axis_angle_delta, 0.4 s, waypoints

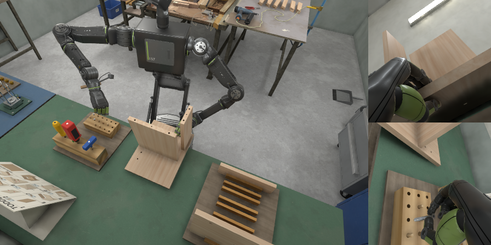R 418 -240 916, 14 -12 -98, 67 74 0, 0, tips 18 36 106, 19 54 107, 7 43 67, -10 42 61, -21 41 55. L 419 173 856, 91 -36 -20, -19 7 -98, 11, tips 16 -30 124, 20 -57 124, 4 -57 124, -12 -57 121, -27 -56 109. Base. Camera 1086 289 1778, -63 -8 -77, -19 98 6

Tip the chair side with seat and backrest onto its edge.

right position: 0.0 -0.1 0.0; rotation: 0.98 -0.11 -0.14 0.1; thumb: 0.0 0.2 -0.1; index: 0.0 -0.2 -0.2; middle: 0.0 0.1 0.0; ring: 0.0 0.0 0.0; little: 0.0 0.0 -0.1
left position: 3.1 -0.5 8.7; rotation: 0.17 0.99 0.02 16.1; gripper: 0.0; thumb: 0.7 -4.9 -3.1; index: -0.1 2.5 -1.3; middle: 0.0 1.2 -0.6; ring: 0.1 0.4 -0.2; little: 0.0 0.1 -0.1
base: 0.0 0.0 0.0
